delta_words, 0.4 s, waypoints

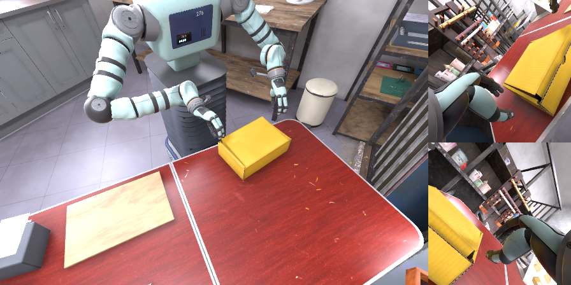R -10 514 489, 34 80 -50, 45 -60 -66, 35, tips 13 16 104, 18 63 105, 3 65 105. L 222 514 620, 4 98 -21, -24 21 95, 40, tips 13 -13 104, 18 -65 106, 3 -66 106. Base. Camera 636, -3 75 66, 100 5 0

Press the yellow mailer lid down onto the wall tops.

R right 13 down 28 away 17 tipaway 6 tipleft 4 open 5t500497500i500502500m500501501 L left 34 down 9 near 1 tipnear 10 ccw 13 tipright 5 open 1t500500500i500500500 B500500500
